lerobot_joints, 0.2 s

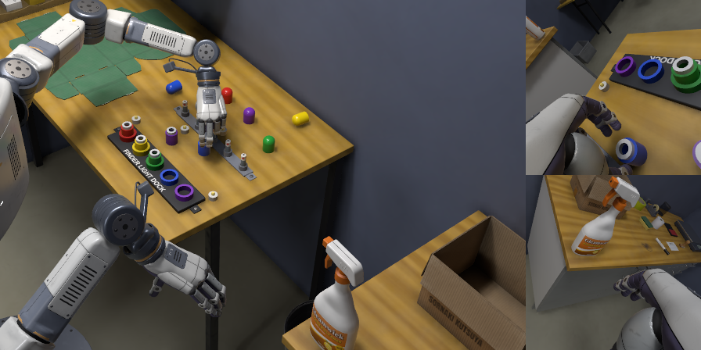R joints 81 52 -49 107 -115 99 -137, 565 -268 306, 0 0 -100, 100 0 0, 96, tips 15 -12 123, 21 106 124, 4 106 125, -13 107 122, -28 104 102. L joints 66 81 -77 84 125 -71 -82, 467 454 63, 0 -1 -100, -26 97 -1, 44, tips 15 -17 124, 24 -76 126, 6 -77 126, -10 -40 66, -21 -39 60. Torso joints 643. Base. Camera 747 -1085 1393, -5 73 -69, 99 12 5
{"right_j1.pos": 80.9, "right_j2.pos": 52.5, "right_j3.pos": -49.0, "right_j4.pos": 107.0, "right_j5.pos": -114.7, "right_j6.pos": 98.7, "right_j7.pos": -137.2, "right_grip.pos": 100, "right_thumb_x.pos": 14.9, "right_thumb_y.pos": -12.0, "right_thumb_z.pos": 123.1, "right_index_x.pos": 21.1, "right_index_y.pos": 105.6, "right_index_z.pos": 124.2, "right_middle_x.pos": 3.9, "right_middle_y.pos": 106.3, "right_middle_z.pos": 125.3, "right_ring_x.pos": -12.5, "right_ring_y.pos": 106.7, "right_ring_z.pos": 121.6, "right_little_x.pos": -28.1, "right_little_y.pos": 104.4, "right_little_z.pos": 102.2, "left_j1.pos": 66.3, "left_j2.pos": 80.7, "left_j3.pos": -77.0, "left_j4.pos": 84.0, "left_j5.pos": 125.1, "left_j6.pos": -70.5, "left_j7.pos": -82.3, "left_grip.pos": 46, "left_thumb_x.pos": 14.8, "left_thumb_y.pos": -17.3, "left_thumb_z.pos": 124.4, "left_index_x.pos": 24.2, "left_index_y.pos": -76.3, "left_index_z.pos": 125.6, "left_middle_x.pos": 6.4, "left_middle_y.pos": -76.6, "left_middle_z.pos": 125.7, "left_ring_x.pos": -10.0, "left_ring_y.pos": -40.1, "left_ring_z.pos": 66.0, "left_little_x.pos": -21.2, "left_little_y.pos": -38.9, "left_little_z.pos": 59.5, "t1.pos": 643.1, "forward.pos": 0.0, "left.pos": 0.0, "turn_left.pos": 0.0}

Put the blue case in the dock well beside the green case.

{"right_j1.pos": 80.9, "right_j2.pos": 52.4, "right_j3.pos": -49.0, "right_j4.pos": 107.0, "right_j5.pos": -114.7, "right_j6.pos": 98.7, "right_j7.pos": -137.2, "right_grip.pos": 100, "right_thumb_x.pos": 14.9, "right_thumb_y.pos": -12.0, "right_thumb_z.pos": 123.1, "right_index_x.pos": 21.1, "right_index_y.pos": 105.6, "right_index_z.pos": 124.3, "right_middle_x.pos": 3.9, "right_middle_y.pos": 106.3, "right_middle_z.pos": 125.3, "right_ring_x.pos": -12.6, "right_ring_y.pos": 106.7, "right_ring_z.pos": 121.6, "right_little_x.pos": -28.2, "right_little_y.pos": 104.3, "right_little_z.pos": 102.2, "left_j1.pos": 64.9, "left_j2.pos": 80.5, "left_j3.pos": -77.5, "left_j4.pos": 84.0, "left_j5.pos": 124.8, "left_j6.pos": -68.7, "left_j7.pos": -83.3, "left_grip.pos": 39, "left_thumb_x.pos": 14.8, "left_thumb_y.pos": -22.3, "left_thumb_z.pos": 124.4, "left_index_x.pos": 23.2, "left_index_y.pos": -70.3, "left_index_z.pos": 125.7, "left_middle_x.pos": 6.4, "left_middle_y.pos": -70.6, "left_middle_z.pos": 125.7, "left_ring_x.pos": -10.1, "left_ring_y.pos": -40.1, "left_ring_z.pos": 65.7, "left_little_x.pos": -20.9, "left_little_y.pos": -38.9, "left_little_z.pos": 59.4, "t1.pos": 643.0, "forward.pos": 0.0, "left.pos": 0.0, "turn_left.pos": 0.0}
